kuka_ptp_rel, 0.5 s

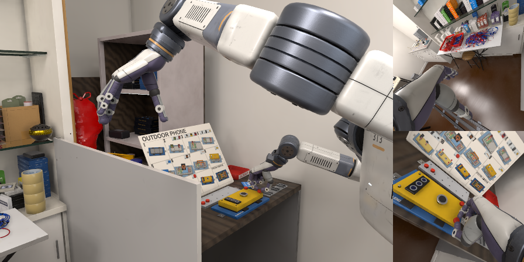R joints -47 30 60 125 43 -71 24, 239 -596 855, 1 0 -100, 72 -69 0, 3, tips 17 33 107, 18 58 108, 7 44 64, -9 41 57, -21 40 52. L joints 116 -2 -85 60 -102 89 -118, 618 -94 1225, 0 0 -100, -100 0 0, 96, tips 15 12 123, 21 -106 124, 4 -106 125, -13 -107 122, -28 -104 102. Torso joints 673. Base. Camera 498 531 1311, -1 -98 -18, -100 1 -1

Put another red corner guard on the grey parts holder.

R: PTP_REL {A1 -0.07, A2 0.65, A3 1.06, A4 0.43, A5 0.86, A6 -1.15, A7 0.22}
R: GRIP(0.0)
R: SET_thumb({thumb_x -1.0, thumb_y -7.5, thumb_z 4.9})
R: SET_index({index_x -2.0, index_y 6.5, index_z 7.3})
R: SET_middle({middle_x 0.0, middle_y 0.9, middle_z -1.3})
R: SET_ring({ring_x -0.1, ring_y 1.0, ring_z -1.1})
R: SET_little({little_x -0.3, little_y 0.9, little_z -0.6})
L: PTP_REL {A1 0.01, A2 -0.18, A3 -0.01, A4 -0.23, A5 -0.01, A6 0.01, A7 -0.08}
